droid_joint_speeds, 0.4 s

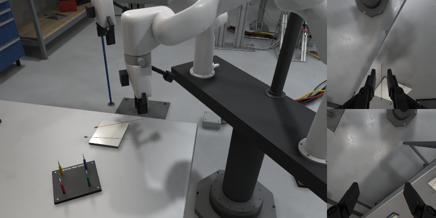R joints 106 -38 -82 103 -38 85 -149, 546 -309 178, 0 0 -100, 0 100 0, 89. L joints 66 34 -43 87 24 68 -175, 563 7 68, 0 1 -100, 22 97 0, 25. Camera 857 659 553, -41 -71 -58, -87 50 0

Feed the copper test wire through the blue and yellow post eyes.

[0.00, 0.00, 0.00, 0.00, 0.00, 0.00, 0.00, 0.00, -0.01, 0.00, 0.01, 0.01, 0.00, -0.02, 0.00, 0.72]
